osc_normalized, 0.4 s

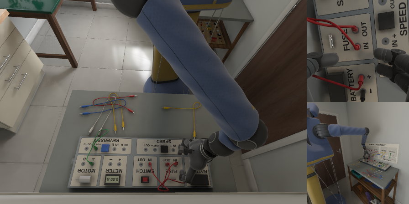R 881 -281 85, 0 -26 -97, -92 38 -10, 62, tips 0 -45 160, 15 36 161, -15 44 161. Base. Camera 961 -482 793, -49 17 -86, 21 97 8

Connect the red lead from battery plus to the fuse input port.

[0.005, 0.100, 0.329, 0.003, 0.006, -0.001, 0.30, 0.000, 0.040, 0.000, 0.000, 0.000, 0.000, 0.000, -0.076, 0.000, 0.000, 0.000, 0.000]
